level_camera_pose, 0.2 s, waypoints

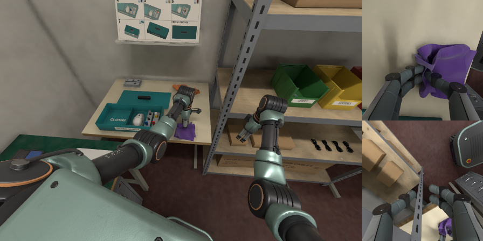R 310 596 403, -9 99 12, -68 2 -73, 26, tips 0 -22 145, 12 21 147, -12 21 146. L 24 673 531, 0 100 0, -6 0 -100, 0, tips 0 12 144, 12 -5 146, -12 -6 146. Base. Head 22 50. Camera 1490, 0 77 64, 100 0 0
R578649351491599512432502427026t500500500i500500500m500500500 L506668383500600500494500400000t500500500i500500500m500500500 B500500500 E500500

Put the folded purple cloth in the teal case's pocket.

Ri500501500 L506669382500600500494500400000t500486494i500511494m500512494
